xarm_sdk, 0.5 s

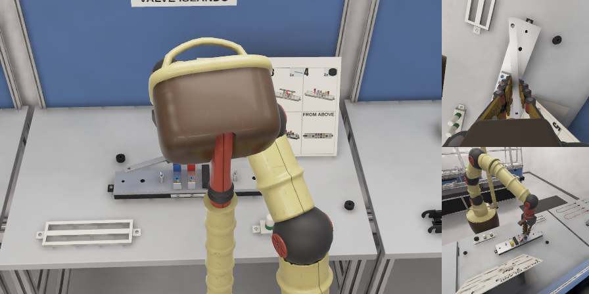R 593 261 133, 1 1 -100, 95 32 1, 15. Base. Camera -616 262 1386, 69 -8 -72, -10 -99 1
arm.set_servo_cartesian([593.2, 260.7, 132.8, 179.4, -0.4, 108.5])
arm.set_gripper_position(99)
base.move(0.0, 0.0, 0.0)

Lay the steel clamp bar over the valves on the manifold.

arm.set_servo_cartesian([568.3, 172.7, 114.4, 179.9, 0.0, 87.7])
arm.set_gripper_position(54)
base.move(0.1, 0.1, 0.0)
